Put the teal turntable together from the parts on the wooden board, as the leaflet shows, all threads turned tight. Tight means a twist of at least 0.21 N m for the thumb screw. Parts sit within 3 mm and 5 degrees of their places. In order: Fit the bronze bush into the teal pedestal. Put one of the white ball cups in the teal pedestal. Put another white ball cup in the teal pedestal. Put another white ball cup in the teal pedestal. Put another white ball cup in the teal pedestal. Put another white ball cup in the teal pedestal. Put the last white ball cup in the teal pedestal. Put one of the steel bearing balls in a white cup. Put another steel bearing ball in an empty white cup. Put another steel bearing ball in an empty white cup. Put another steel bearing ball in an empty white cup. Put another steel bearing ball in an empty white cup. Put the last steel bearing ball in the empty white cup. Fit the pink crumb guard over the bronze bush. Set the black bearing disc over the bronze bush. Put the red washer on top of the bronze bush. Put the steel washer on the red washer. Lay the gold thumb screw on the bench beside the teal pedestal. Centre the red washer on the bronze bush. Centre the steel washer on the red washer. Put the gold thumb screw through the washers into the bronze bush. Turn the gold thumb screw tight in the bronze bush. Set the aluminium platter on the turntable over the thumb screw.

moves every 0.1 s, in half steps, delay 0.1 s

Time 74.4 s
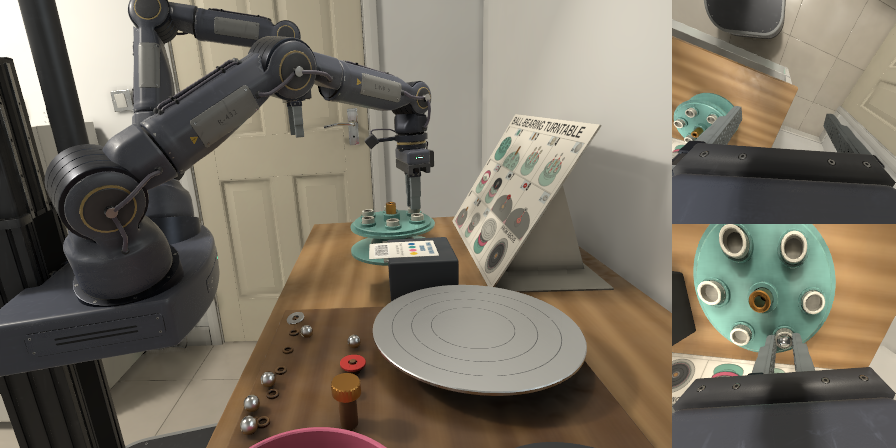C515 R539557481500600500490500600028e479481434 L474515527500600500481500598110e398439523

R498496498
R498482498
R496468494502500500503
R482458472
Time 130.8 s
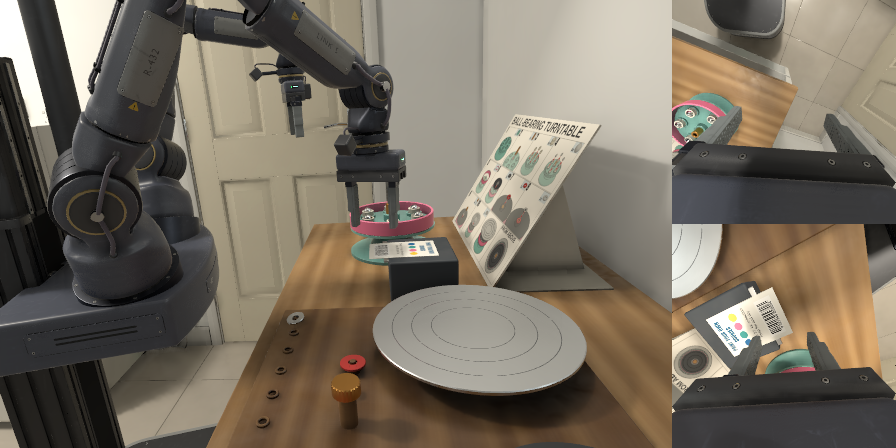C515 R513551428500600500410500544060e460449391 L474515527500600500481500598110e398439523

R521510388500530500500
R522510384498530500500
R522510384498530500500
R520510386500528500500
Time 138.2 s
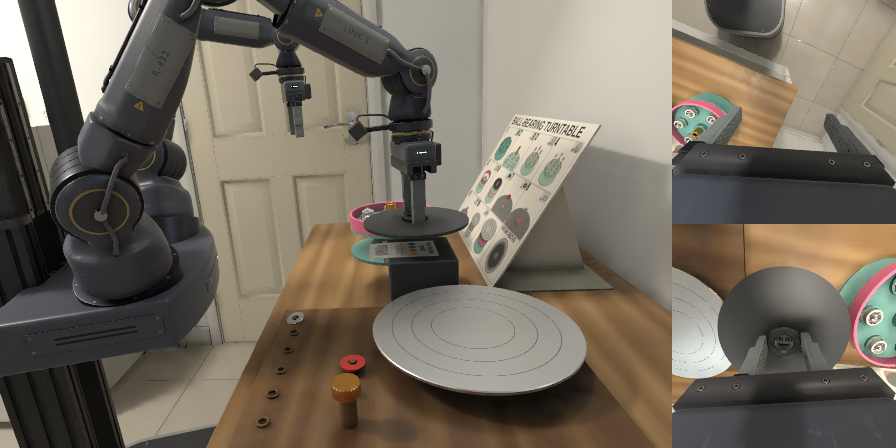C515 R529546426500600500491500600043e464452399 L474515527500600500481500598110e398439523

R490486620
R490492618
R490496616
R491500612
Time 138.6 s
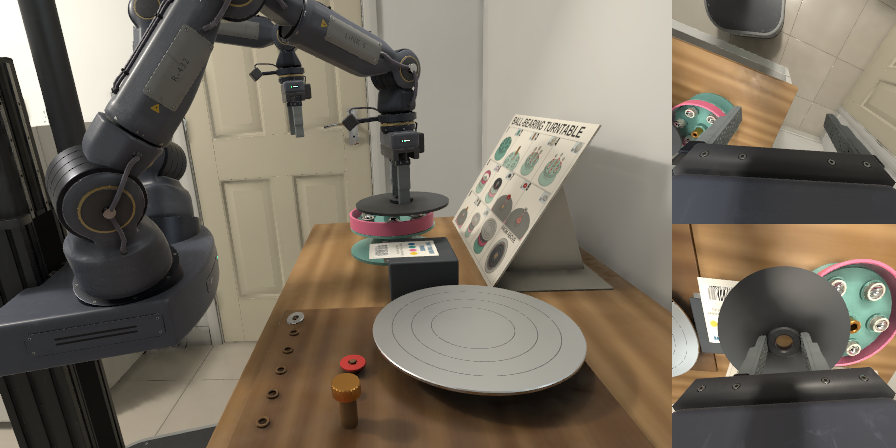C515 R527544451500600500491500600043e466455412 L474515527500600500481500598110e398439523

R491504608
R493510582
R495514548
R498510520
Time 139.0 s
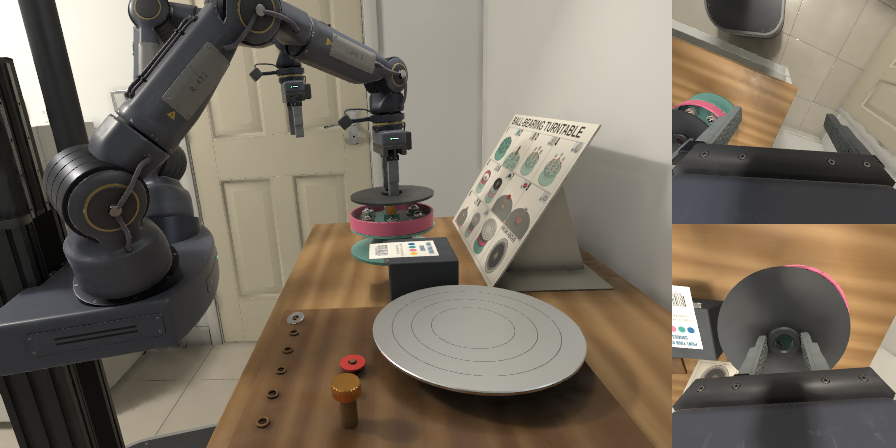C515 R526545472500600500491500600043e468461425 L474515528500600500481500598110e398439523

hold
hold
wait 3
R498498494
hold
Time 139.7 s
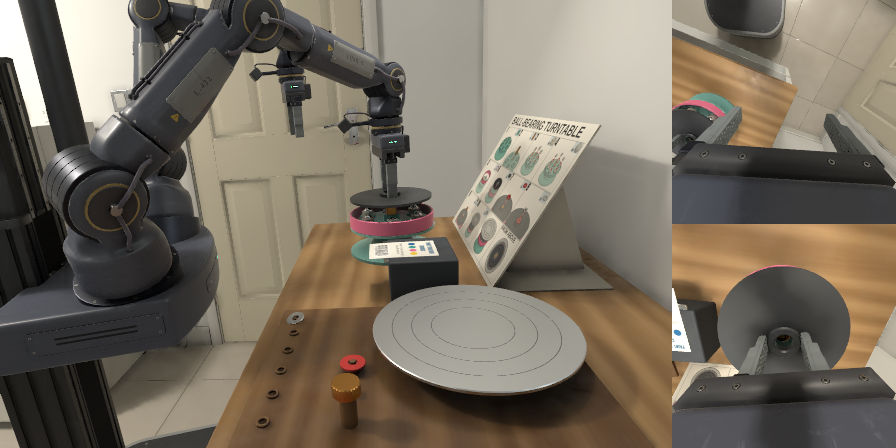C515 R526547475500600500491500600043e468463427 L474515527500600500481500598110e398439523

R498498494
hold
hold
R500510500
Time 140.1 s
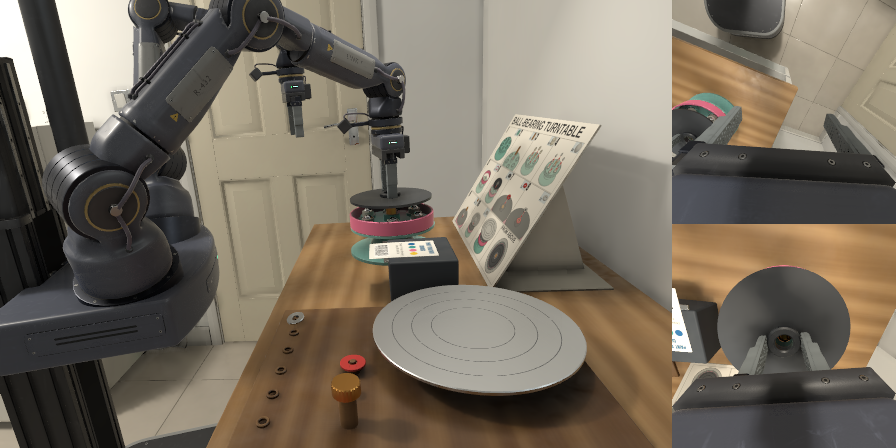C515 R526547474500600500491500600043e468462426 L474515527500600500481500598110e398439523

R500524500
R500532500
R500528498500500500516
R498516498
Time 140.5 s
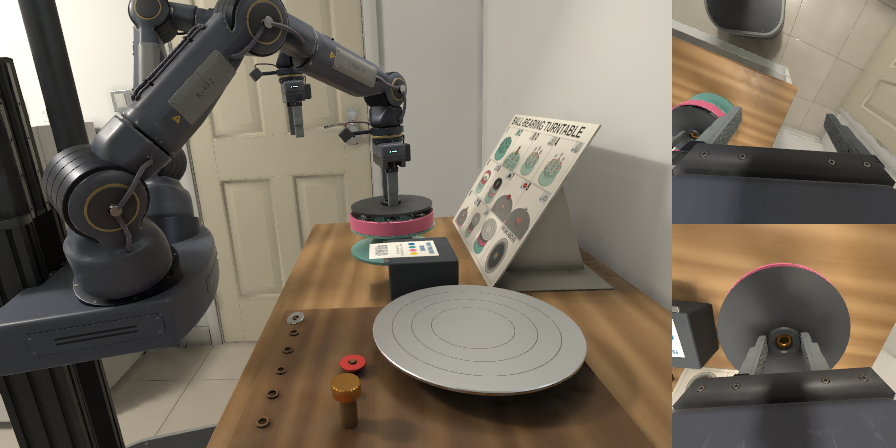C515 R526552475500600500491500600044e469464427 L474515527500600500481500598110e398439523

hold
hold
hold
hold
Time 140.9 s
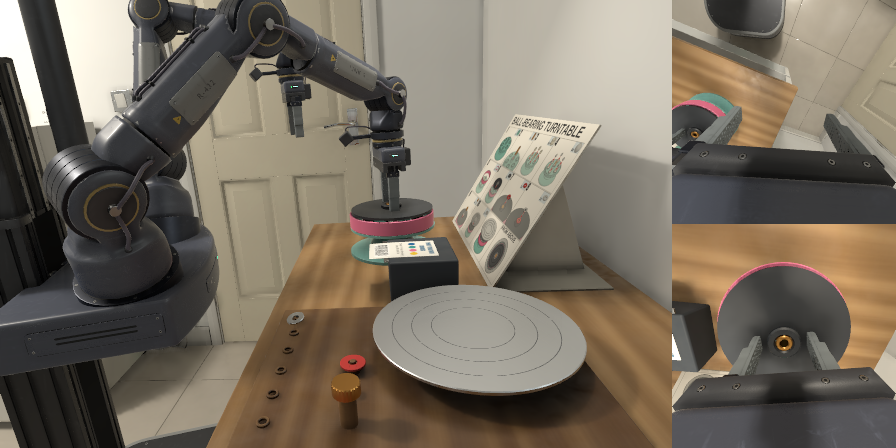C515 R526554474500600500491500600059e470465428 L474515527500600500481500598110e398439523

R498496498
R498484498
R496468490500500500486
R489460462500498500500
R481462428500494500500
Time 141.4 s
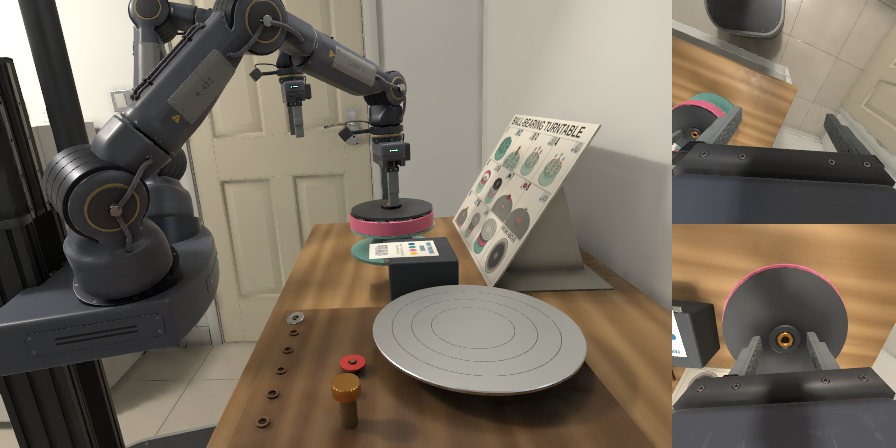C515 R525550473500600500491500600059e469464427 L474515528500600500481500598110e398439523

R475480402500492500500
R473496392500490502500
R471506390500490502500
R471510390500488500500
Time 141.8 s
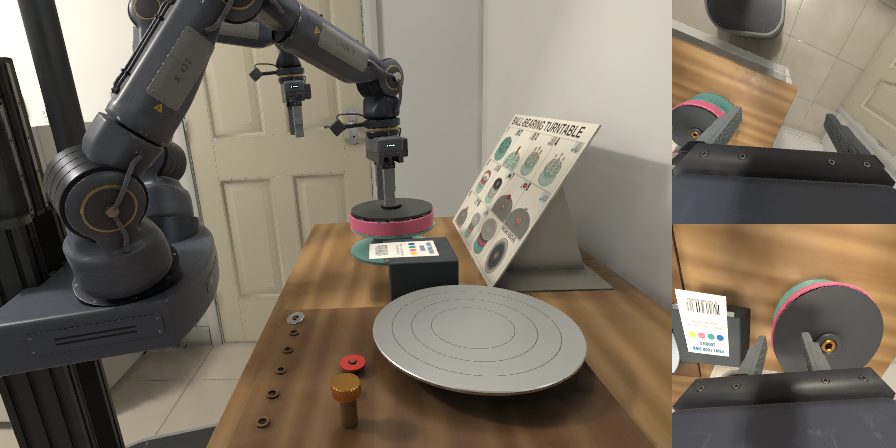C515 R521547454500600500485500599045e464454414 L474515527500600500481500598110e398439523

R471512392500488500500
R471514390500488500500
R471514392500490500500
R471516390500490500500
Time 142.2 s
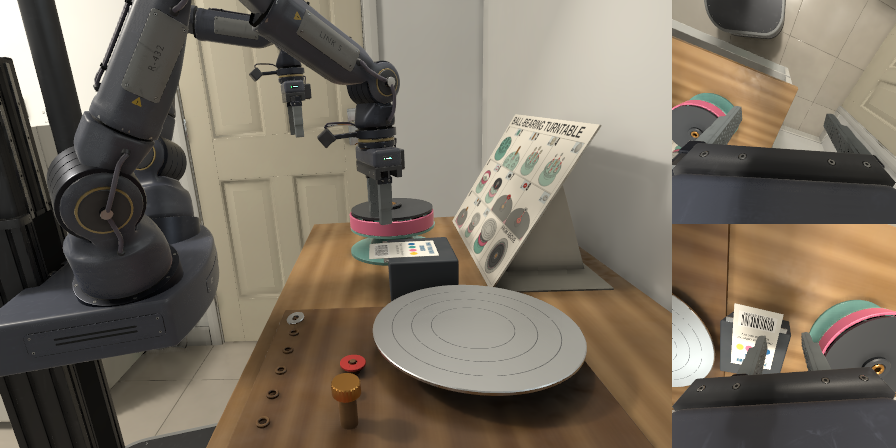C515 R515550432500600501477499597045e459449399 L474515527500600500481500598110e398439523

R471516390498488500500
R471514392498488500500
R471514394500488500500
R469516392500490500500
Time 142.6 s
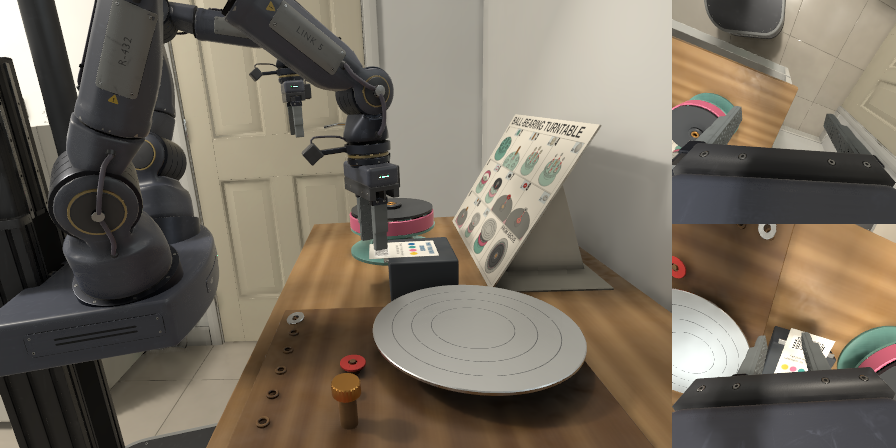C515 R510553409500600500469500595045e454446387 L474515527500600500481500598110e398439523

R471520394500490500500
R471522394498490500500
R471524392498488500500
R471524394500488500500
